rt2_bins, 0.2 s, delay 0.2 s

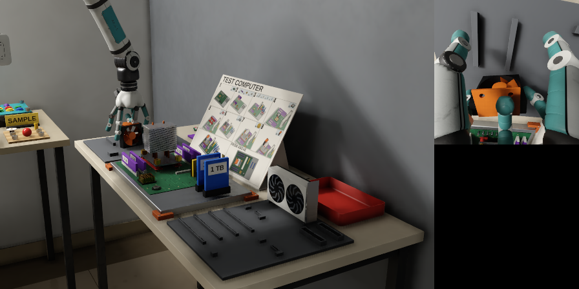R 620 133 62, 1 0 -100, 59 -81 1, 84, tips 0 -94 145, 88 -29 145, 22 28 148, 11 -17 90, -69 -23 155. Base. Camera -214 -1485 555, 58 76 -29, 80 -60 0

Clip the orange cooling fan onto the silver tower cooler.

0 128 128 137 128 128 128 128 128 130 128 128 128 128 128 126 127 130 126 124 128 127 128 128 128 128
